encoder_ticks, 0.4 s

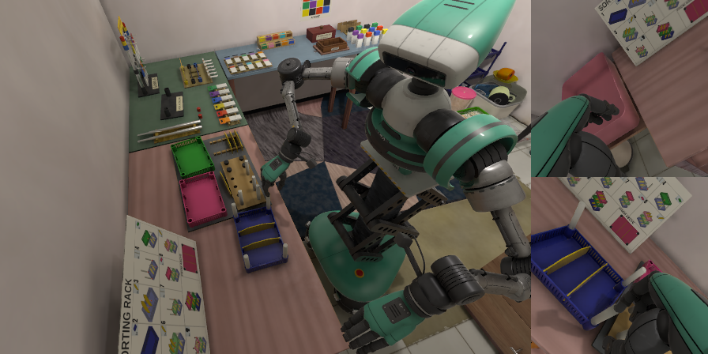R joints 83 51 -94 125 36 -69 75, 457 -85 126, 3 1 -100, 98 17 4, 21, tips 15 22 124, 15 71 125, 7 44 74, -10 41 65, -22 40 58. L joints -5 57 34 123 62 -85 12, 424 419 236, 0 -1 -100, -100 1 0, 96, tips 15 12 123, 21 -106 124, 4 -106 125, -13 -107 122, -28 -104 102. Torso joints 247. Base. Camera 668 486 907, -20 -62 -76, -94 35 -4
2992,2625,977,3475,2461,1258,2906,21,15,22,124,15,71,125,7,44,74,-10,41,65,-22,40,58,1986,2699,2431,3444,2755,1079,2179,96,15,12,123,21,-106,124,4,-106,125,-13,-107,122,-28,-104,102,247,0,0,2048

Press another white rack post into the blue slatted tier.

2975,2619,965,3458,2455,1268,2905,21,15,21,124,15,72,126,7,44,73,-10,40,66,-21,40,59,1992,2705,2424,3439,2756,1081,2182,96,15,12,123,21,-106,124,4,-106,125,-13,-107,122,-28,-104,102,247,0,0,2048
